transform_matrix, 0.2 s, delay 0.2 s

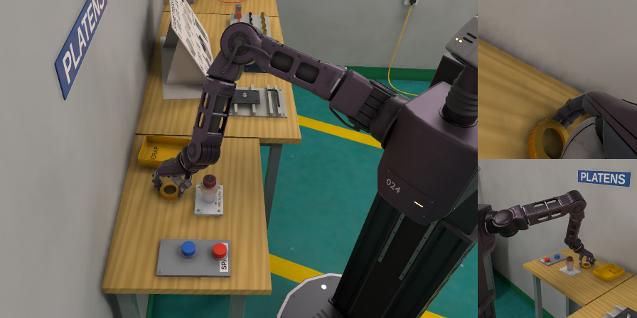R 396 -480 865, 0 0 -100, 44 -90 0, 49, tips 12 8 104, 20 69 105, 6 69 105, -8 36 47, -18 35 43. Base. Camera 794 210 1758, -49 -52 -70, -77 64 6
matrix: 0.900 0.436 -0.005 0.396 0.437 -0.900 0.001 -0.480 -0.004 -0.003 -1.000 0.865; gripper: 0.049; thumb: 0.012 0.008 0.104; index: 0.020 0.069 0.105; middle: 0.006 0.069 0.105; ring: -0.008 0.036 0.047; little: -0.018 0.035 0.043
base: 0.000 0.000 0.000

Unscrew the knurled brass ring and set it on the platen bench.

matrix: 0.900 0.436 -0.002 0.397 0.436 -0.900 0.001 -0.480 -0.002 -0.001 -1.000 0.866; gripper: 0.054; thumb: 0.012 0.004 0.105; index: 0.020 0.072 0.105; middle: 0.006 0.073 0.105
